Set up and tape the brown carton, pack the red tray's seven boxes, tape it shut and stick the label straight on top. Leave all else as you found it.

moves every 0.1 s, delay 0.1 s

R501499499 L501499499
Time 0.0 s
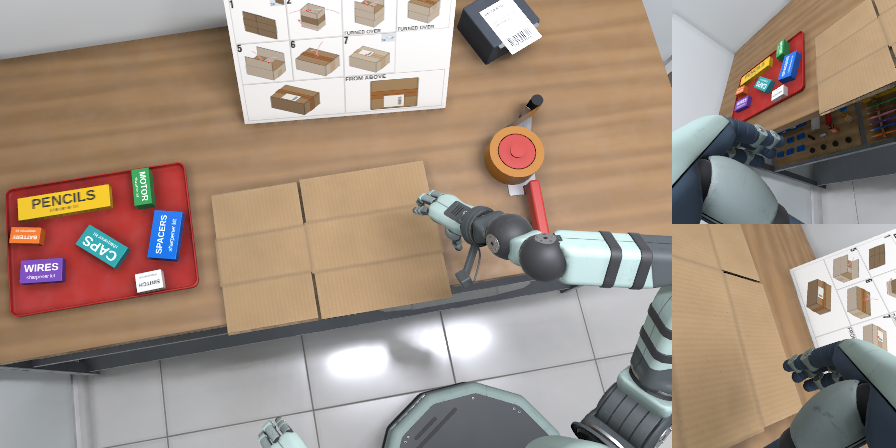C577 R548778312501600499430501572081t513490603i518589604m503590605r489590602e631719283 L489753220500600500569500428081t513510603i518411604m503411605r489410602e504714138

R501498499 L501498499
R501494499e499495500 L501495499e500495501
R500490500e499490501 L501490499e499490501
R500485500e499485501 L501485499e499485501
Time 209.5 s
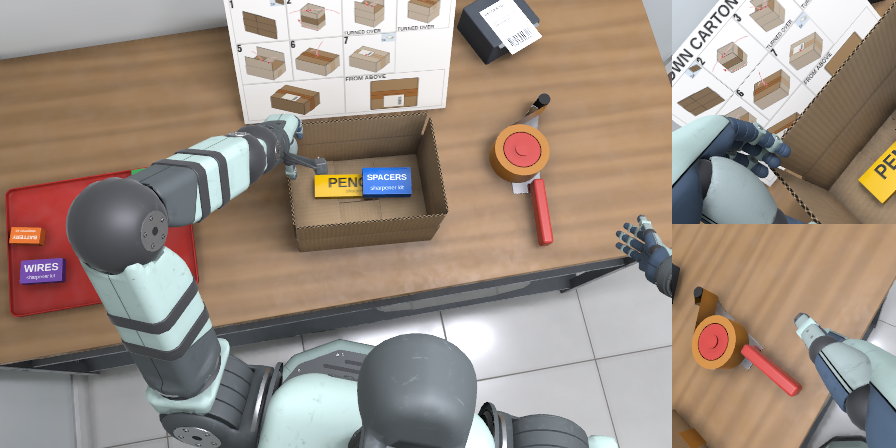C577 R612753303419536546553578533024t546587562i522620582m504627589r485621582e639718206 L485750336515598484494485401063t512499605i518424605m503423605r489423602e446648277

L434508487501506502500
L435517480502509503500
L435521476502510503500
L437522475502510503500e475510485
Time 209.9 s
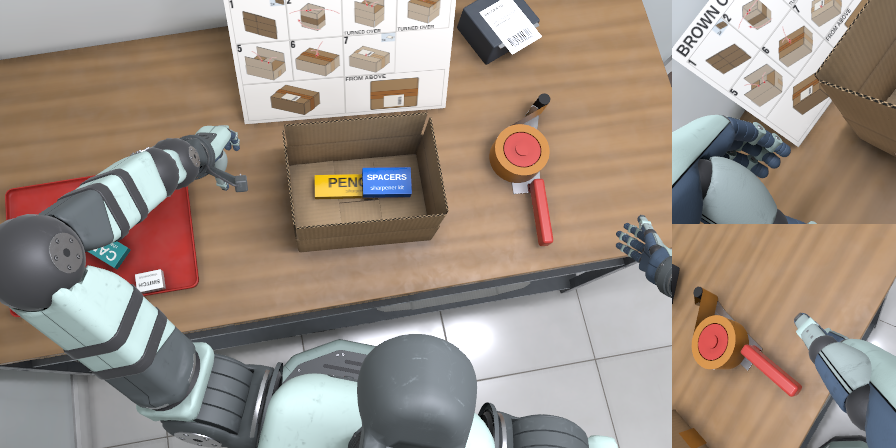C577 R612753303419536546553578533024t546587562i522620582m504627588r485621582e639718206 L454753330511598485486486402062t513498605i518423605m503423605r489423602e426651268

L442524477502510503500e494505499
L447525480503510504500e502506513
L450527482503510503500e501512522
L451527482503510503500e497519527
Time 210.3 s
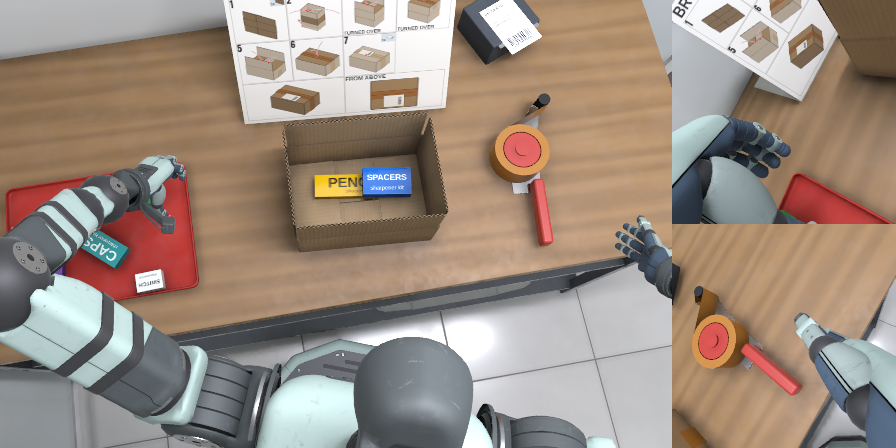C577 R612753303419536546553578533024t546587562i522620582m504627588r485621582e639718206 L429763321505599487472489405062t513498605i518423605m503423605r489423602e420655266

L451527481503510502500e487525520
L450527481503509502500
L452528481502508502500
L454528481502508501500
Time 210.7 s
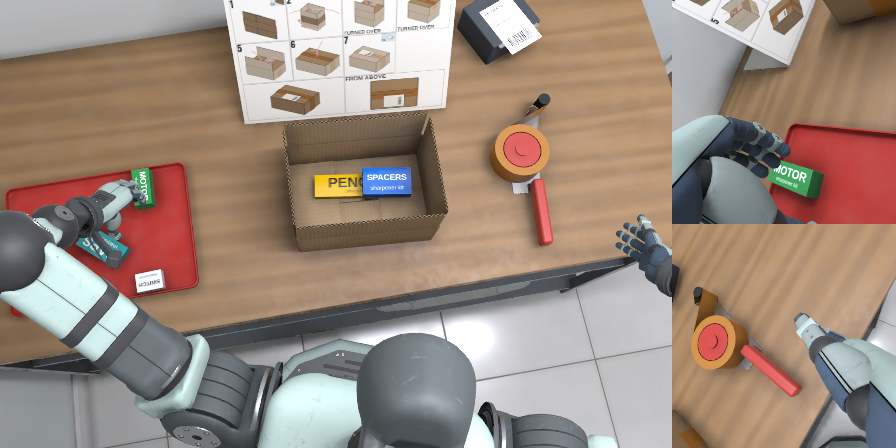C577 R612753303419536546553578533024t546587562i522620582m504627588r485621582e639718206 L408775314500600492459492409062t513498605i518423605m503423605r489423602e414665273

L455528482503508501500
L458526484503507501500
L474516490
L491506495500501501500
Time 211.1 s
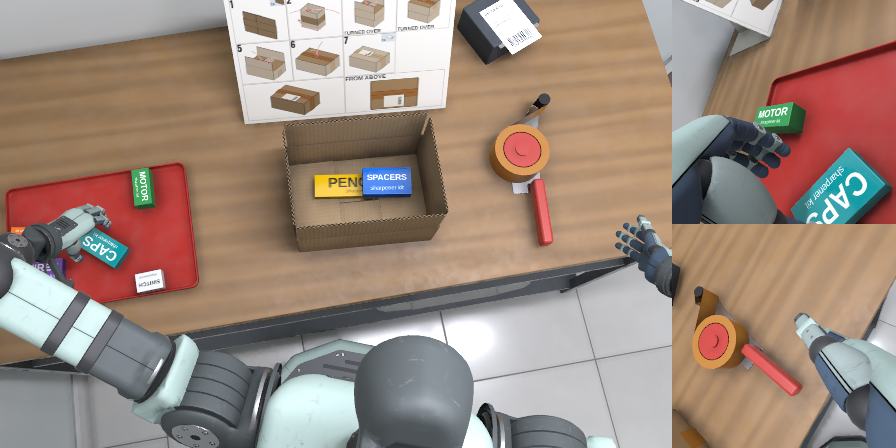C577 R612753303419536546554578533024t546587562i522620582m504627588r485621582e639718206 L389787307498600496449495414062t513498605i518423605m503423605r489423602e401680269

Rm500502497
hold
hold
hold
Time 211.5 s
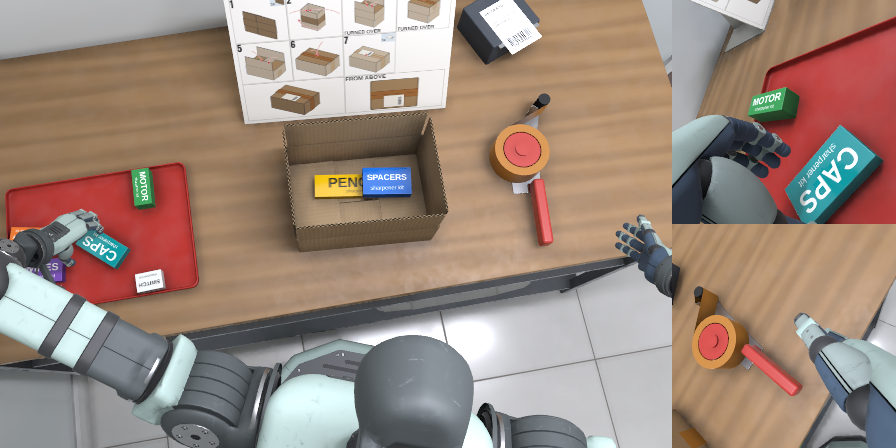C577 R612753303419536546553578533024t546587562i522620582m504627588r485621582e639718206 L386789306497600496448495415062t513498605i518423605m503423605r489423602e400683269

hold
L500498500
hold
hold
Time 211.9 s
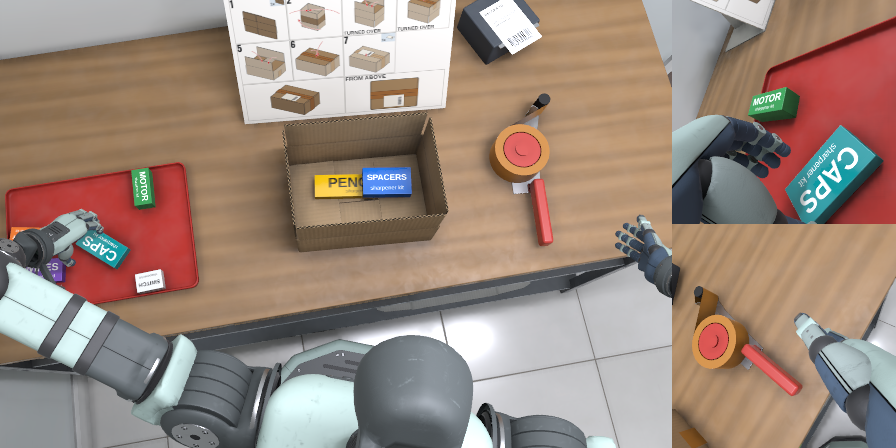C577 R612753303419536546554578533024t546587562i522620582m504627589r485621582e639718206 L386789306497600496448495415062t513498605i518423605m503423605r489423602e400682269

hold
hold
L509515502500498500500
L517529505500497500500
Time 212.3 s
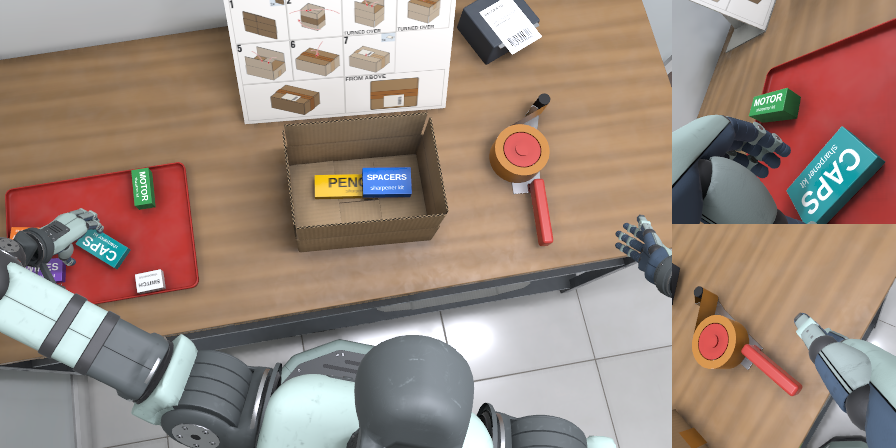C577 R612753303419536546554578533024t546587562i522620582m504627589r485621582e639718206 L387789307497600496448495415062t513498605i518423605m503423605r489423602e400682269

L513529504
L504520501
L500516499
L500514498
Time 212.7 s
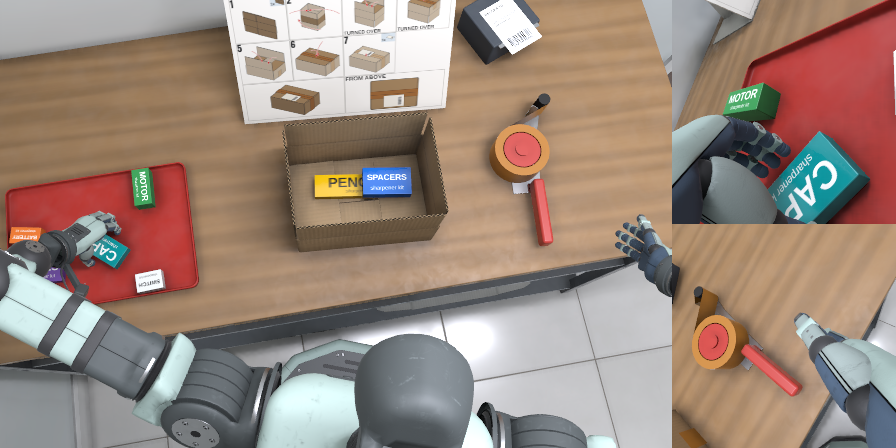C577 R612753303419536546554578533024t546587562i522620582m504627589r485621582e639718206 L391799308497600495450494413062t513498605i518423605m503423605r489423602e398689270

L500509499
hold
Lt500497500i500504500m500503500r500504500
Lt500493500i500508500m500507500r500507500
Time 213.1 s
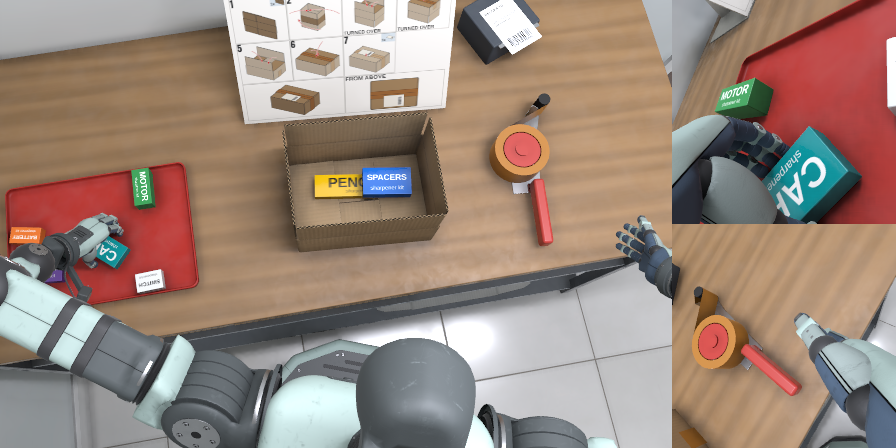C577 R612753303419536546553578533024t546587562i522620582m504627589r485621582e639718206 L391803308497600496450495413061t513498605i517424605m503424605r489423602e397693269

Lt500490500i500511500m500510500r500510500
Lt500489500i500513501m500512501r500511500
L498502496t500489500i500513501m500510501r500510500
Lt500498500i500502500m500499500r500503500
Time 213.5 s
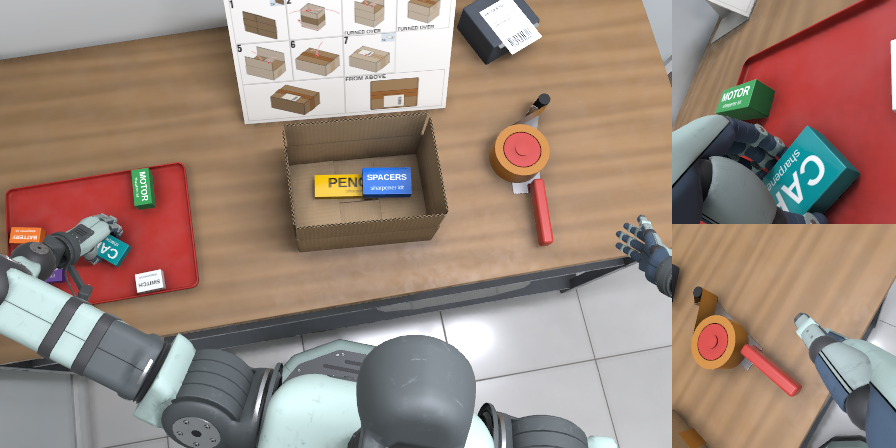C577 R612753303419536546553578533024t546587562i522620582m504627588r485621582e639718206 L392803309498600497450496413044t513489605i517431606m503434605r489434602e397693269

Lt500492499i500501499m501500499
Lt500486498i500503499m501501499
Li500505500m501503499r501502500
Lt499485498i500509500m500507499
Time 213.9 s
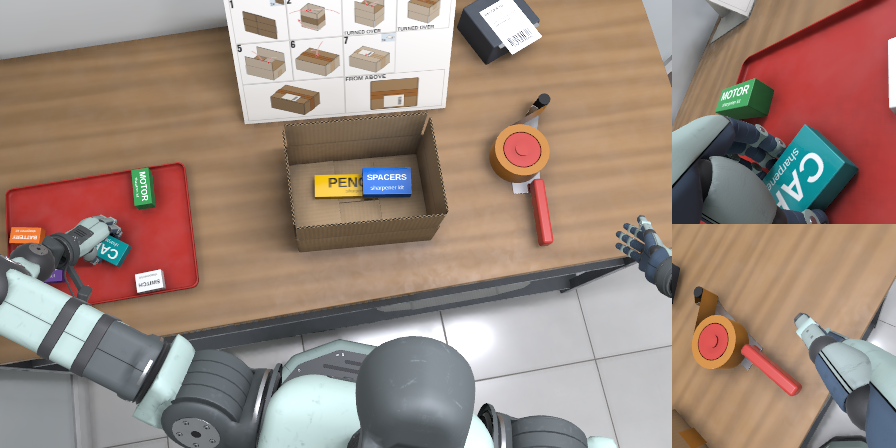C577 R612753303419536546553578533024t546587562i522620582m504627588r485621582e639718206 L391803309498600496450496413042t514487605i518432605m503433605r489434602e397693269

hold
Li500509499r500503499
hold
L500497497
L502486498
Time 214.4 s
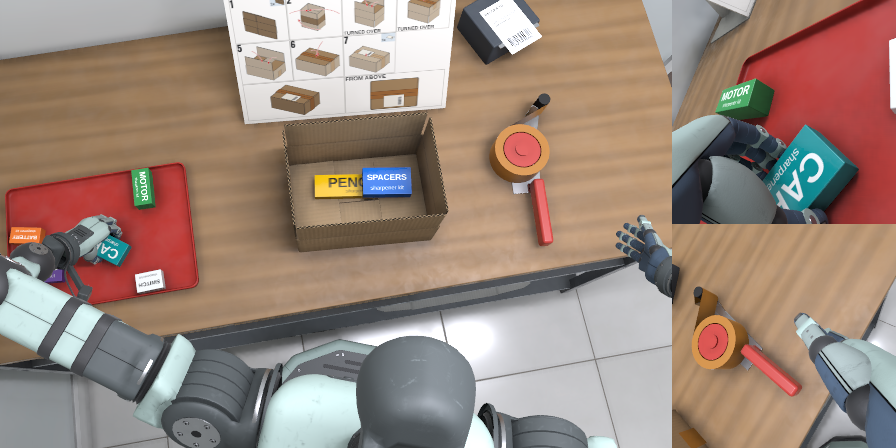C577 R612753303419536546553578533024t546587562i522620582m504627588r485621582e639718206 L391803309498600496450496413041t513487605i518433605m503434605r489435602e397693269

L504476501
L506472502e509475501
L516466505500497500500e515468503
L532456511499493501500e528454507
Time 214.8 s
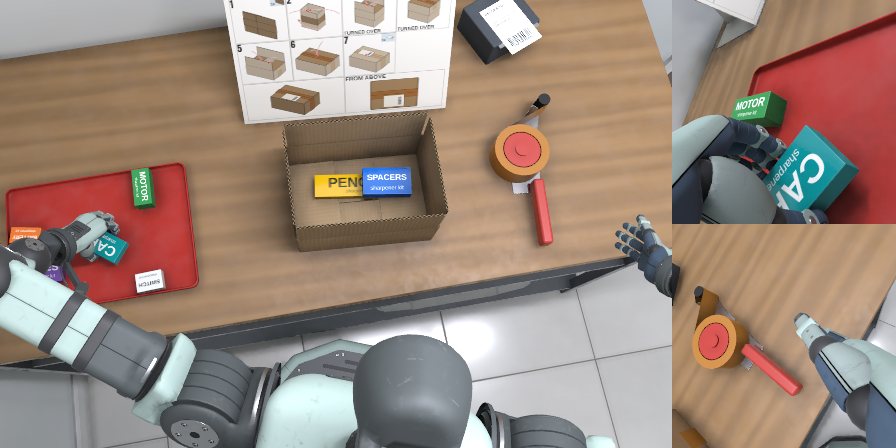C577 R612753303419536546554578533024t546587562i522620582m504627588r485621582e639718206 L393795309497600495450495413041t513487605i518433605m503434605r489435602e400685271

L543449516498491501500e540446509
L548447517498490501500e548446506
L551453518498490501500e558454511
L556463520498490500500e561464513
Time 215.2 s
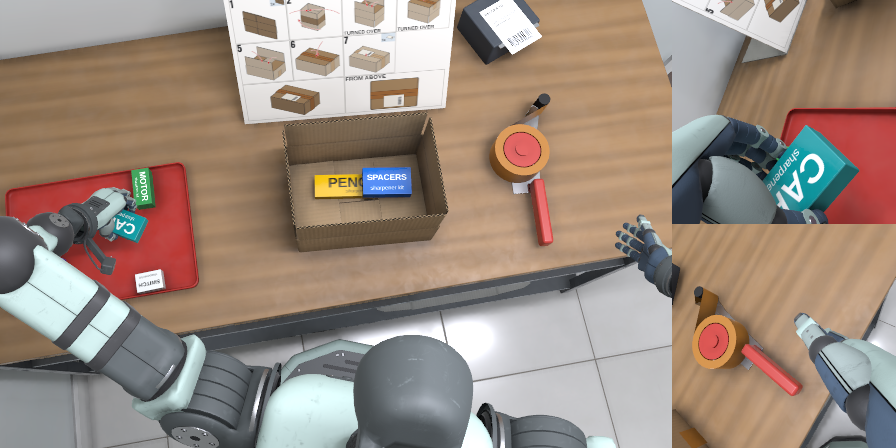C577 R612753303419536546554578533024t546587562i522620582m504627588r485621582e639718206 L406777314497600493460493409041t513487605i518434605m503434605r489435602e415664273

L559471522498490500500
L560473523498491500500
L560474522499491500500
L561476521499491500500
